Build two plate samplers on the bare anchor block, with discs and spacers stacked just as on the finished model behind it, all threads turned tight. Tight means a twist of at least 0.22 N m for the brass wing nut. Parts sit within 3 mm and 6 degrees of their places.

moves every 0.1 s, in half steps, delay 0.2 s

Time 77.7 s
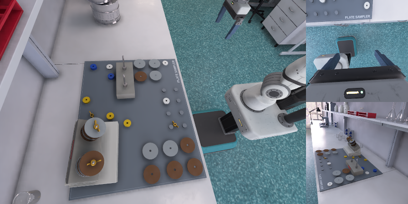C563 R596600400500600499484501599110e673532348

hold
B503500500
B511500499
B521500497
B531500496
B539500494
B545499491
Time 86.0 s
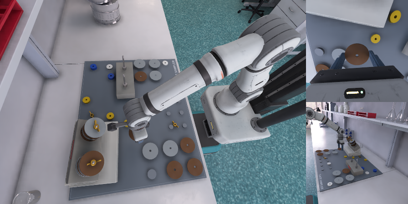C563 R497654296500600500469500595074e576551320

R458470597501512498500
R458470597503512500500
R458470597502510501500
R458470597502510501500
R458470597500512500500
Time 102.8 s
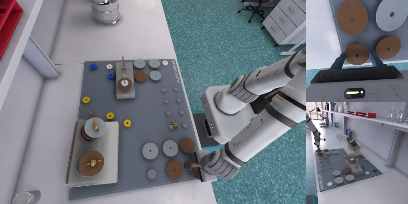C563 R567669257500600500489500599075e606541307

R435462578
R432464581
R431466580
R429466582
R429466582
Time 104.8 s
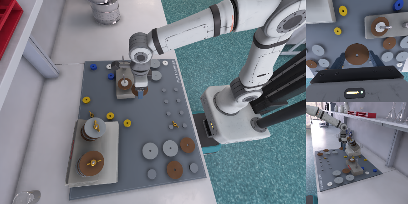C563 R495635339501600499488501599075e583544340

R437518572
R452514556502500501500
R467510538
R485504519
hold
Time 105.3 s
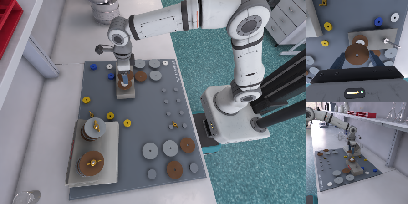C563 R482639354500600500488501599075e570553346

hold
hold
R500508500
R500514500
R500518500
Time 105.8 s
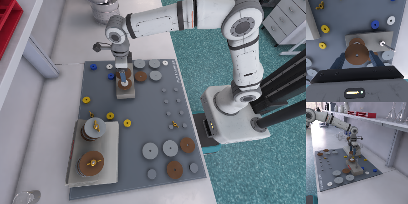C563 R480639356500600500488500599075e570554346

R500520500
R500532500
R500546500
R500558500
R500560500
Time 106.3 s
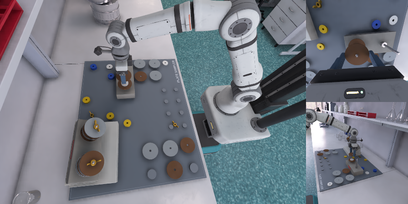C563 R480646356500600500488500599075e568555347

R500548500
R500532500500500500513
R500514500
hold
hold
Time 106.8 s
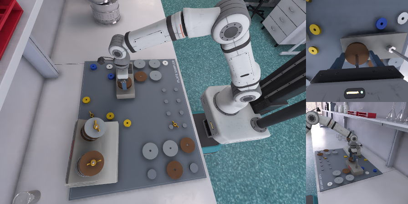C563 R480658356500600500488500599077e564558347

hold
hold
R500500500
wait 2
R498484496
R494468488
R482464468
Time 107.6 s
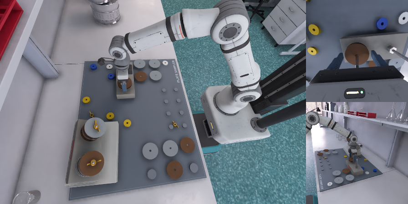C563 R480656355500600500489500599088e564558347

R469472447500500500466
R458478428
R458482415
R475490406
R498502403
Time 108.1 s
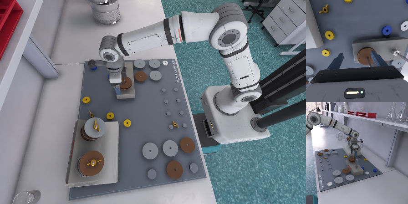C563 R472650341500600500488500599077e561561340

R519518410
R534536419
R543552427
R547558432
R546556437
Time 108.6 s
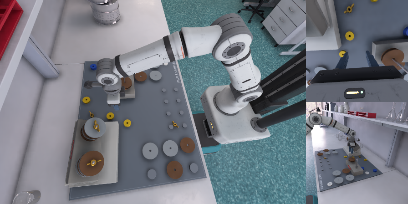C563 R477656319500600500489500599054e562560330

R542550444
R531538458
R521524473
R511512486
hold
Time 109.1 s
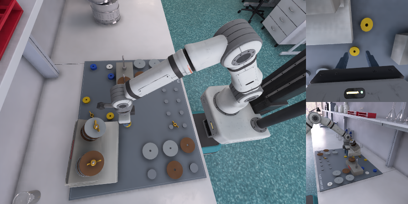C563 R487668306500600500489500599054e564560324

hold
hold
R498518499
R498534499
R500544497
R500538497
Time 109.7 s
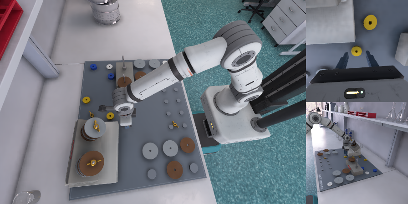C563 R487672305500600500489500599054e563561324

R501522498
R500508500
hold
R500500500500500500472
R500500500
hold
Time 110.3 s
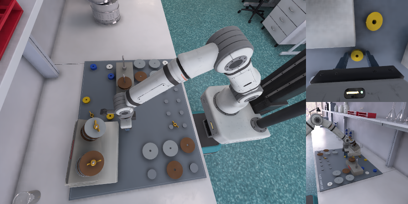C563 R487677305500600500489500599054e561563323

hold
hold
hold
hold
hold
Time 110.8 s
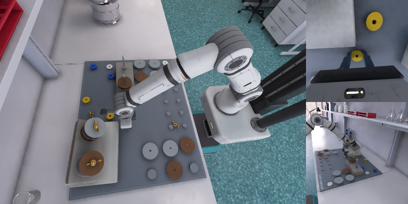C563 R487677305500600500489500599037e561563323

R500482503
R500462510
R497440529
R496432550
R492428568
R490430577
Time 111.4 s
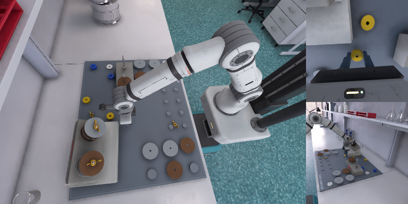C563 R486667311500600500489500599037e565559326

R490432579
R492432581
R492430581
R492430581
R491434582
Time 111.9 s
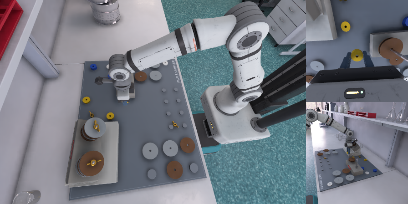C563 R484649331500600500489500599037e570553336

R492440583
R491460582
R490480577
R492502555
R496512530
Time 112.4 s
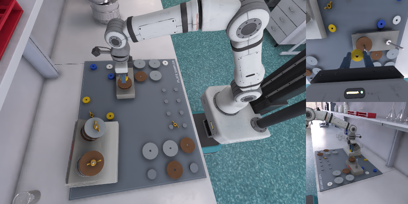C563 R481636352500600500488501599037e571553345

R498510512
R500504503502500501500
hold
hold
R500506500
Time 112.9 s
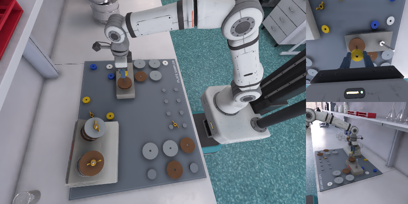C563 R480638356500600500489500599037e570553346

R500512500
R500516500
R500518500
R500532500
R500546500
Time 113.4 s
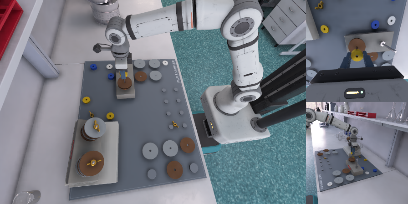C563 R480642356500600500489500599037e569554346

R500556500
R500556500
R500546500
R500532500500500500513
R500514500
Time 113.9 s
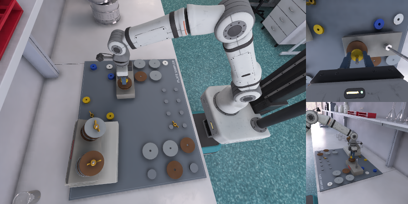C563 R480655356500600500489500599037e566557347

hold
hold
hold
hold
R500480500
R502458501
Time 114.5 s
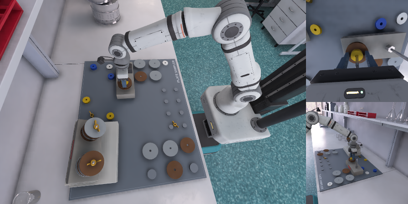C563 R480656356500600500489500599050e565558347

R503430500
R505416494
R510422478
R519444457500500500539
R529472429
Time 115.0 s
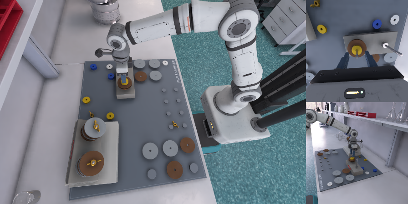C563 R481641355500600500489500599050e570553346

R537492409
R542506400
R540512402
R541524404
R541534404
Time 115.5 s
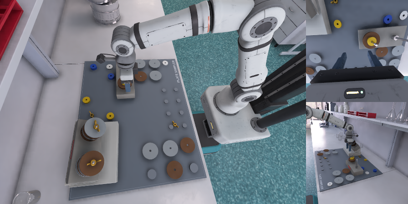C563 R490637332500600501489499599080e579547337

R539544406
R537546409
R539548410
R539550410
R539550410
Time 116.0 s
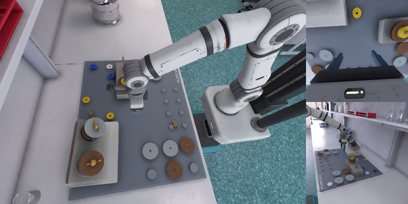C563 R500647310500600501489499599089e582546328

R537550409
R537548409
R537548409
R538546415
R534544422
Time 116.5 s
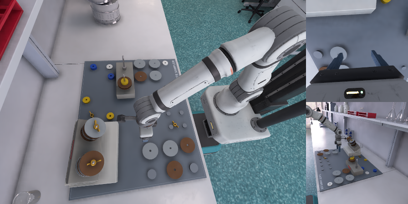C563 R511661285500600501489499599089e581549317

R525532440
R517522460
R508508481
R503502493
hold
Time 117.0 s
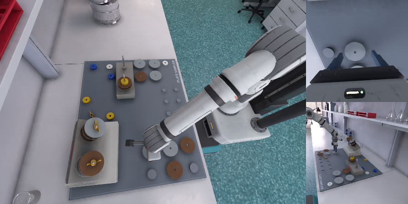C563 R516668271500600501489499599089e580552309

hold
R500514500
R500526500
R500534500
R500528500
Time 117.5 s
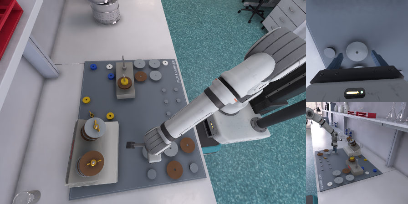C563 R517671271500600501489499599089e579553308

R502516501
hold
hold
R500500500498500499475
R500500500
R500500500500500500500
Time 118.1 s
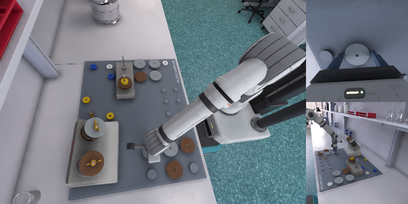C563 R517675271500600501489499599089e577555307

hold
hold
hold
hold
hold
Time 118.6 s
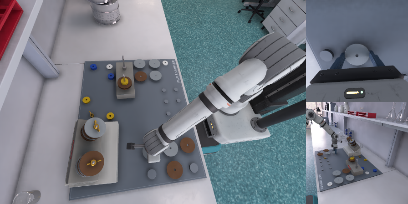C563 R517675271500600500489500599075e577555307

R499482504
R496462512
R487448533
R478446557
R470448576
R465450585
R463454588
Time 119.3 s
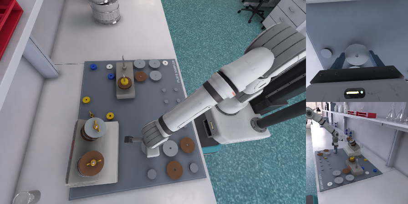C563 R512663281500600500489500599075e580550315

R463454588
R464454589
R464452589
R463454588
R463454588
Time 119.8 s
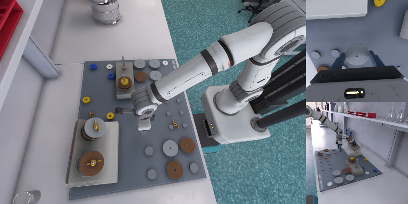C563 R503651304500600500489500599075e581547326

R463454588
R464454589
R464456589
R463460591
R462472592
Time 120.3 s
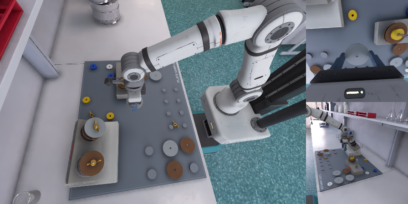C563 R494641325500600500488500599075e580547335

R461486594
R461502590
R465514582
R473516563
R483512543
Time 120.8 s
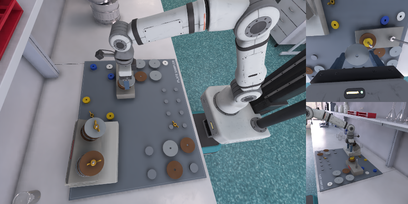C563 R484637348500600500488501599075e572552344

R494506521
hold
hold
hold
hold
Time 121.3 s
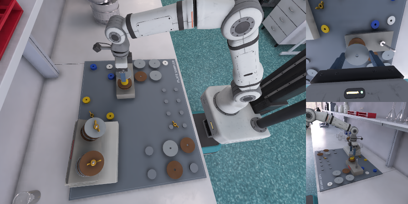C563 R481639356500600500488500599075e570554346

R500508500
R498516499
R498522499
R500526500
R500542500
R500556500
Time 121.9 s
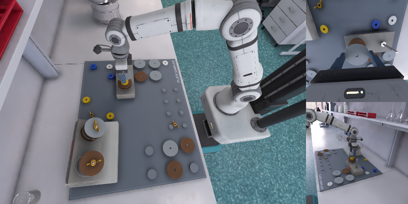C563 R480643356500600500489500599075e569554347

R500552500
R500536500500500500513
R500516500
hold
hold
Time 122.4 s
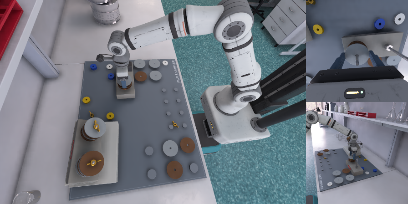C563 R480654356501600500489500599079e565557347

hold
hold
R503480503
R508462506
R524454522
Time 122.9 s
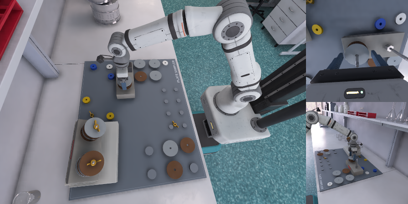C563 R480653356501600500489500599088e566557347

R541464538500500500466
R560478556
R576494566
R580508572
R580518572
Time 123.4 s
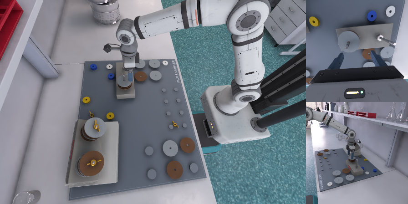C563 R494646368500600500488500599071e576549350

R577526570
R577534570
R576538568
R576540568
R574540567
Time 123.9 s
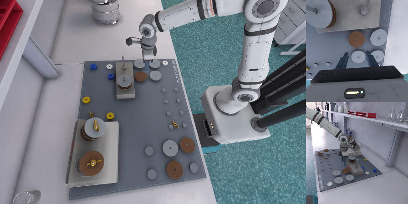C563 R514654387500600500489500599054e587544357

R576542568
R576542568
R574540567
R570538563
R565536560
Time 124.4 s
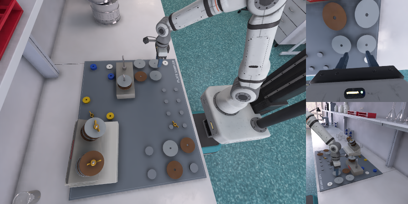C563 R533664404500600499489501599054e592544365

R551528546
R535518530
R516508515
hold
hold
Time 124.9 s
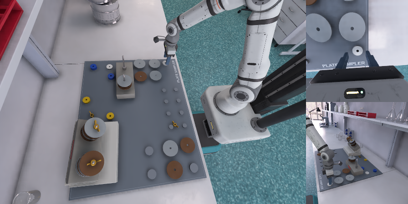C563 R543670413500600500489500599054e594545371

hold
hold
R496514499
R491528498
R493536499
R497532500
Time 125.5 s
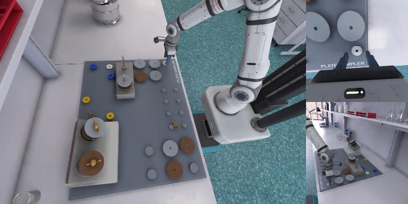C563 R542672413500600500489500599054e592546372

R501520498
R500508500
hold
R500500500500500500472
hold
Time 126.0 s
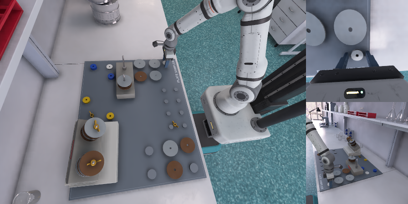C563 R542677413500600500489500599054e590548374

hold
hold
hold
hold
hold
